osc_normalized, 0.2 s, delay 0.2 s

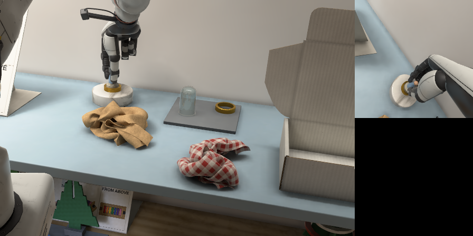R 826 -174 83, 0 1 -100, 98 20 0, 14, tips 21 46 177, 34 80 178, 8 81 177, -14 61 80, -31 59 72. Camera -462 -235 531, 91 -10 -41, -8 -99 6

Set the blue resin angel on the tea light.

[0.000, 0.000, -0.004, 0.000, 0.000, 0.000, 1.00, -0.004, -0.017, 0.005, 0.005, 0.013, 0.005, 0.000, 0.007, 0.006, 0.000, 0.000, 0.000, 0.000, 0.000, 0.000]
